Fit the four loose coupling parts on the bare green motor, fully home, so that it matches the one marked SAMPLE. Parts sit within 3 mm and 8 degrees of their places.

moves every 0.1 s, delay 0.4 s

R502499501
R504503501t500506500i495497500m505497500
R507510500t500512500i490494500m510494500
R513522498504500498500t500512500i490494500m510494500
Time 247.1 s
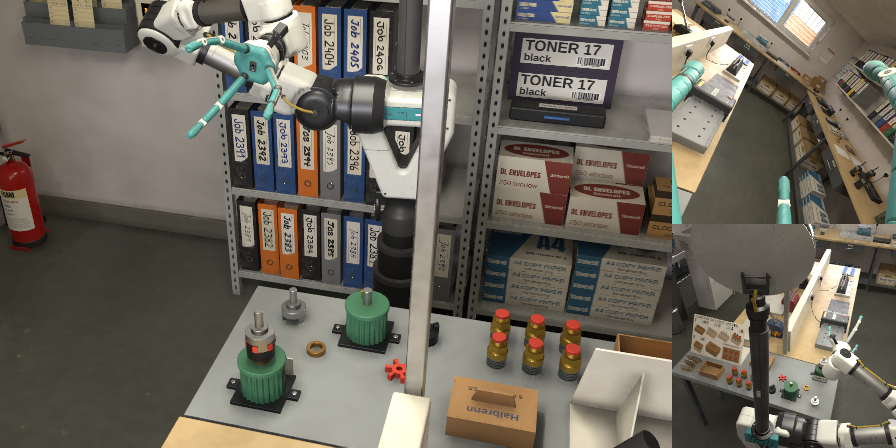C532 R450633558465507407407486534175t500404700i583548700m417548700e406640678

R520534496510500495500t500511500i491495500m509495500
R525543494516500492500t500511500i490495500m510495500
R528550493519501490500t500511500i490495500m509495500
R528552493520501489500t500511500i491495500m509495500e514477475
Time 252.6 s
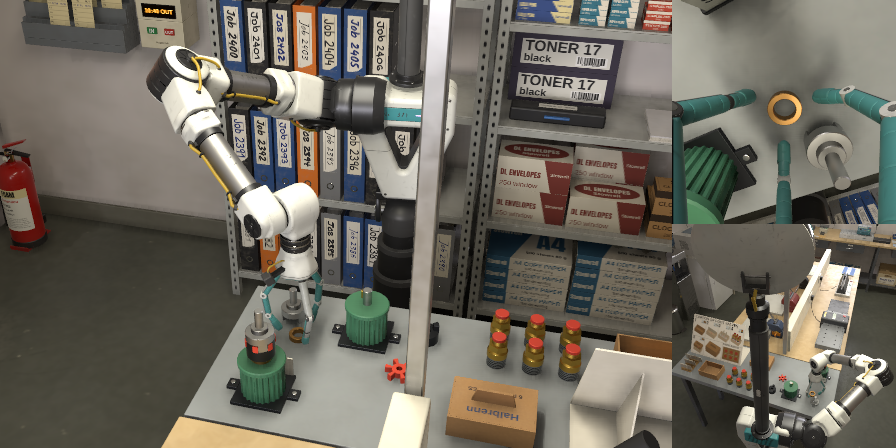C532 R481762562500600500463500593067t500460700i535520699m465520699e424644613

R501506501t500516496i480489495m520489495
R501505501t500501500i499500500m501499500
R501503501t500496502
R501499501t500491503i509505503m491505503
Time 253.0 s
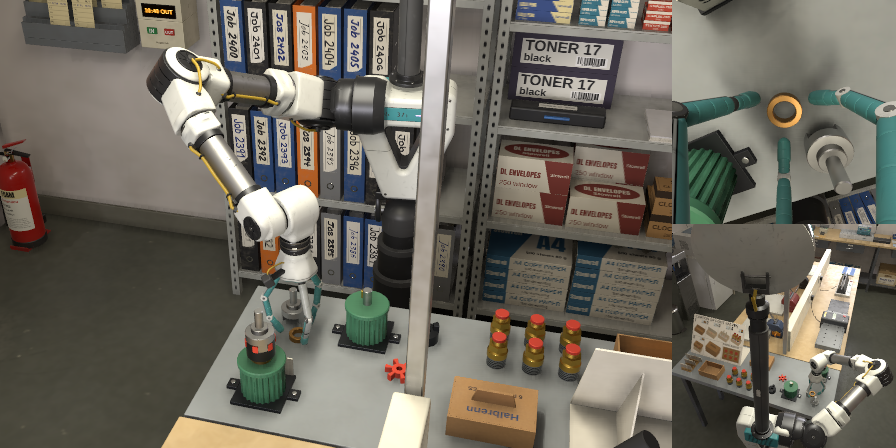C532 R481764562500600500463500593056t500467700i530517699m470517699e424645613

Rt500497500i503502501m497502501
hold
Ri499499500
hold
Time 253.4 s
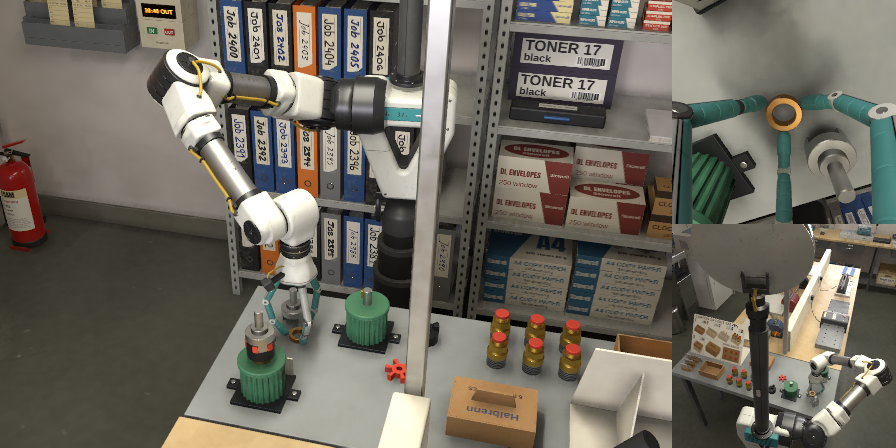C532 R481765562500600500463500593049t500469700i527516699m473515699e424646612

hold
hold
hold
R501500500
hold
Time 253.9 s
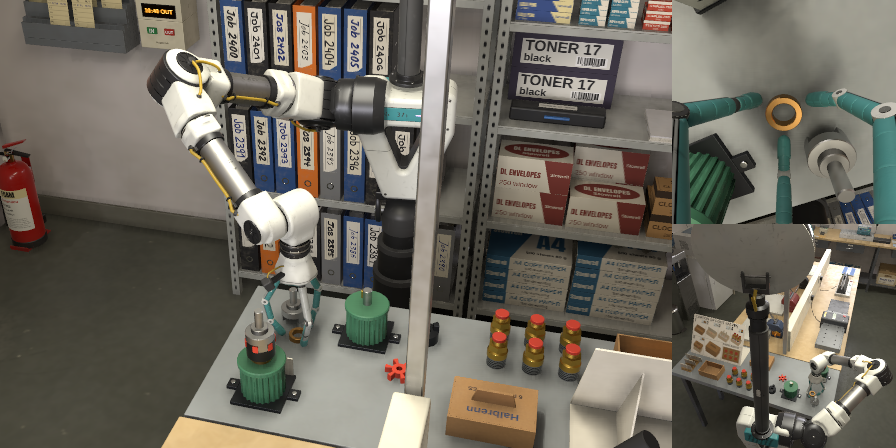C532 R481765562500600500463500593052t500467699i528516700m472516700e424645612

R501501500
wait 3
Rt500501501i498499500m502499500
Rt500504501i495497500m504497500
Rt500505500m505497500
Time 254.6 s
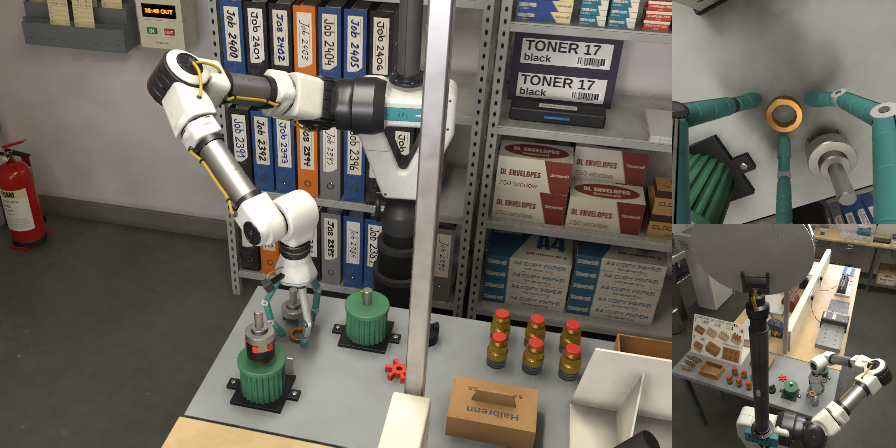C532 R481766561500600500463500593052t500467699i528516700m472516700e425646612

Rt500506500i495497500m505497500
Rt500506500i495497500m505498500
Rt500505500i495497500m505498500
Rt500506500i499500500m501500500
Rt500506498i492496497m508496497
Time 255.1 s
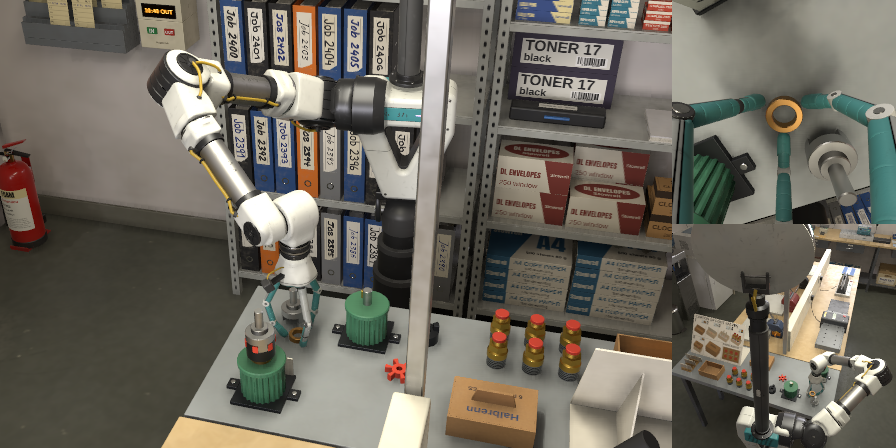C532 R481766561500600500463500593041t500472700i523513700m477513700e425646612

Rt500512496i484491494m516491494
Rt500516494i477486491m523486491
Rm522486492
Ri478488492
hold
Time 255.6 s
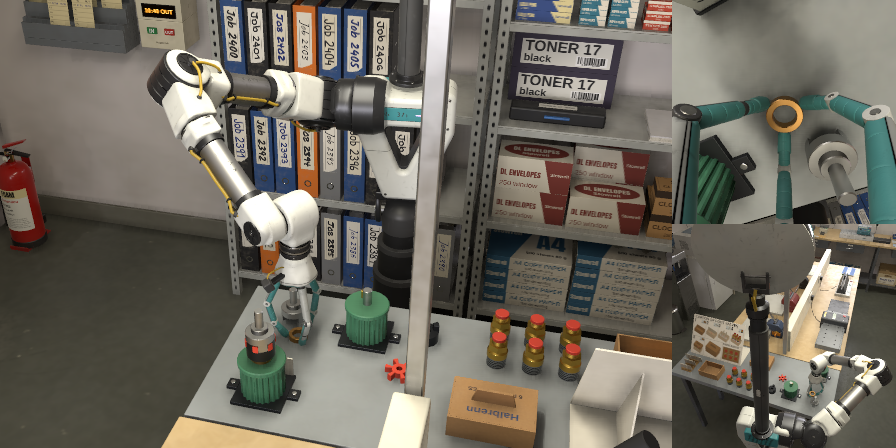C532 R481766561500600500463500593036t500477700i521512700m478513700e425646612

hold
R501491501
R502482501
R504466501
R506452502
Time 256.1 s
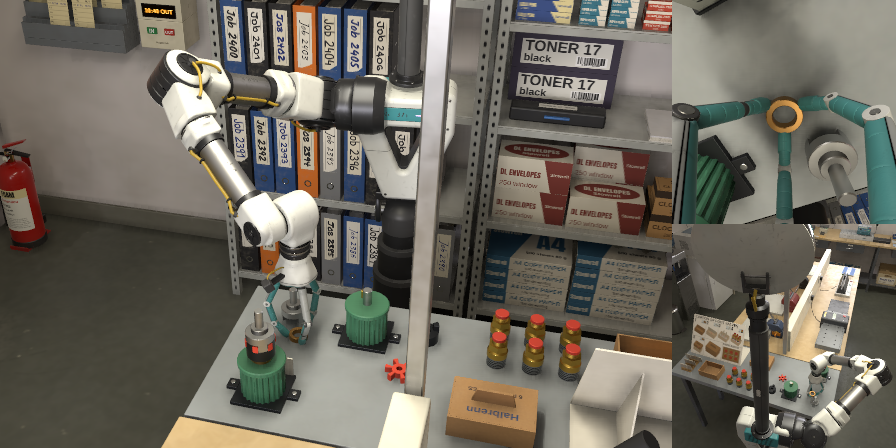C532 R481766561500600500463500593034t500478699i520512699m479513699e425646612

R512442501
R519439502e505479512
R530443502e511480504
R540449503e514488494
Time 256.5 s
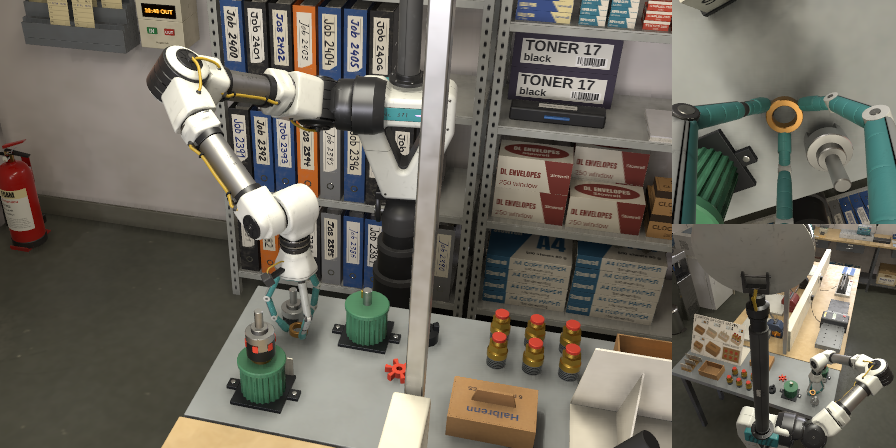C532 R481758561500600499463501593034t500478699i520512699m479513699e424641615

R551461503e522489484
R558473504e527494476
R558488504501500500500e524509468
R554498504e512537460
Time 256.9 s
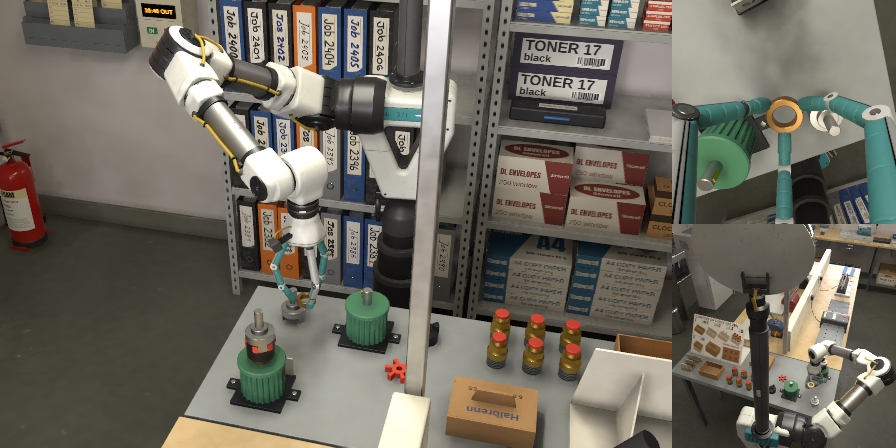C532 R489738562500600499463501593034t500478699i520512699m479513699e428633618

R540507503e501555461
R524511501e496552471
R511510501e495537484
R505505502i477489492
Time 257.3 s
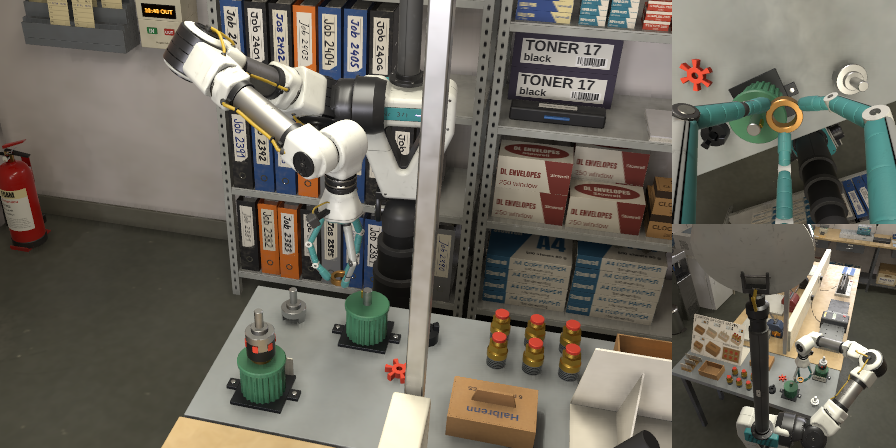C532 R508730563499600500463500593034t500478699i520512699m479513699e437635607

hold
hold
hold
hold
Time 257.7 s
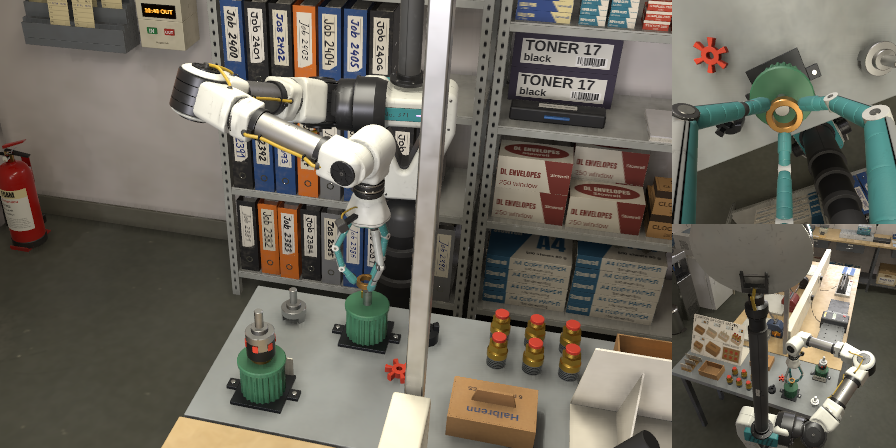C532 R516733563500600500463500593034t500478699i520512699m479513699e436649599

hold
R502499501
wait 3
R501500500e498506499
R501501499e497507499
R501503499e497507499
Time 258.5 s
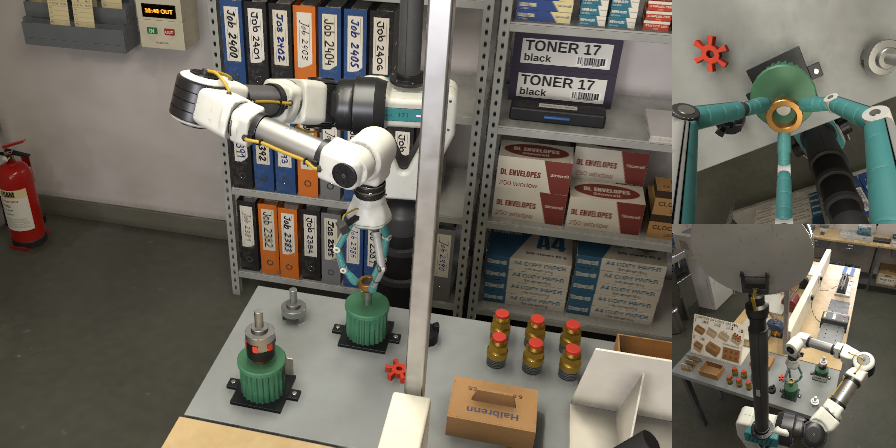C532 R517734564500600500463500593034t500478699i519512699m479513699e436649599

R501504500e498506499
R501505501i479487492m522487492e498507499
R501506501e498507499
R501506501e498507499
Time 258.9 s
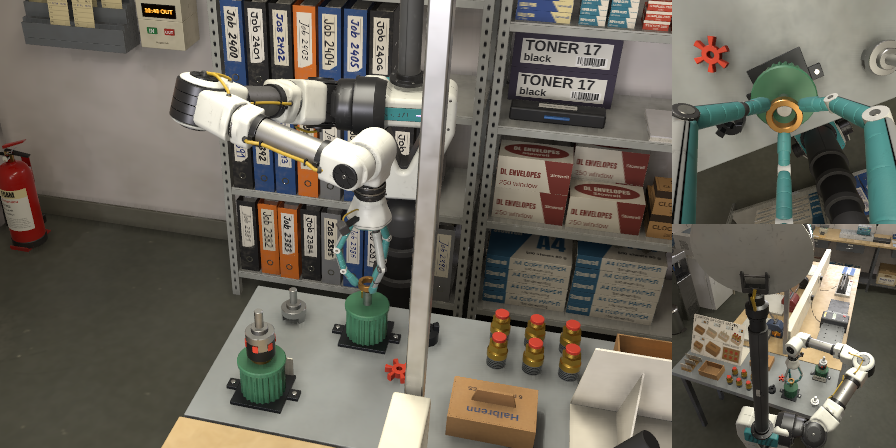C532 R517734563500600500463500593034t500478699i519512699m479513699e436651598

R501506501
R501506501
R501506501
R501506501t500514496i478489492
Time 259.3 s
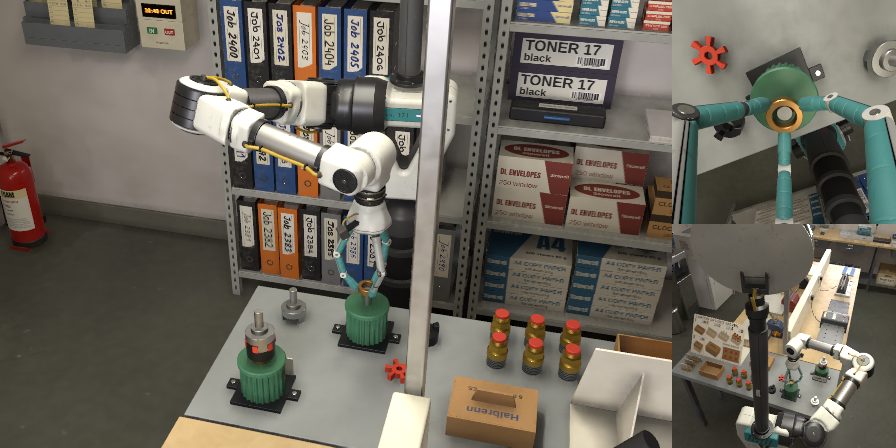C532 R517737563500600501463500593034t500478699i520512699m479513699e436652598

R501506501
R501506501
R501506501
R501506501
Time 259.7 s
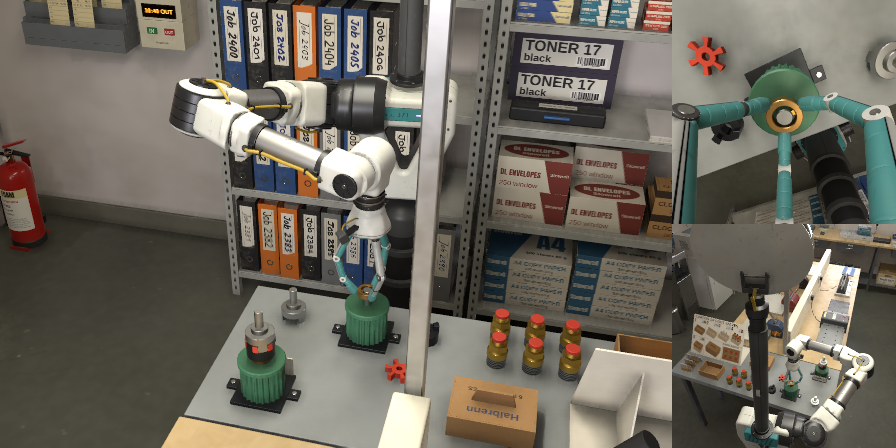C532 R517739563500600500463500593034t500478699i520512699m479513699e436654597

R501505501
R501505501
R501505501
R501506501
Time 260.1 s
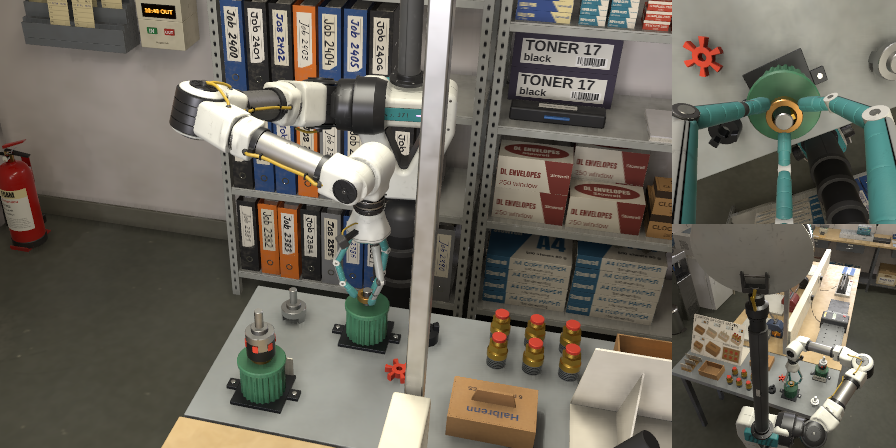C532 R516742563500600501463500593034t500478699i520512699m479513699e436654597

R501505501
hold
hold
R501500501t500512497i482491494m518489494
